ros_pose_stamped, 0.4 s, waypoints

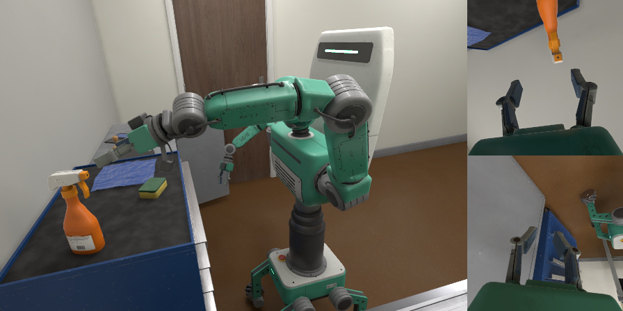R 281 -586 595, 37 33 -87, -67 75 0, 31. L 672 308 1213, 87 -31 -37, 33 94 0, 83. Base. Camera 514 961 1439, -18 -90 -39, -97 23 -8
right_pose: {position: {x: 0.2814, y: -0.5859, z: 0.5946}, orientation: {x: -0.344, y: 0.903, z: 0.092, w: 0.241}}
right_gripper: {position: 0.0313}
left_pose: {position: {x: 0.6719, y: 0.3085, z: 1.2131}, orientation: {x: 0.140, y: 0.817, z: -0.096, w: 0.551}}
left_gripper: {position: 0.0827}
base: {forward: 0.0000, left: 0.0000, turn_left: 0.000}

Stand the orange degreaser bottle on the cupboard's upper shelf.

right_pose: {position: {x: 0.2809, y: -0.5864, z: 0.5942}, orientation: {x: -0.344, y: 0.902, z: 0.094, w: 0.242}}
left_pose: {position: {x: 0.6713, y: 0.3074, z: 1.2138}, orientation: {x: 0.141, y: 0.817, z: -0.094, w: 0.551}}
base: {forward: 0.0046, left: 0.0226, turn_left: 0.007}
